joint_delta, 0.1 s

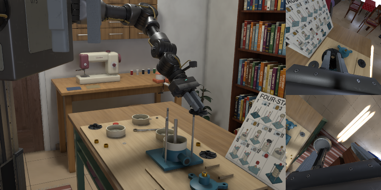R joints -19 135 28 111 -73 39 136, 425 -434 537, 0 0 -100, 0 -100 0, 110. L joints 86 55 -122 112 -5 -22 -91, 576 246 240, 61 -46 -64, -60 -80 0, 19. Torso joints 931. Base. Camera 622 -880 579, -21 94 -26, 98 22 0

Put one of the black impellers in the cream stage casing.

L511516494473492620431498 B500500500
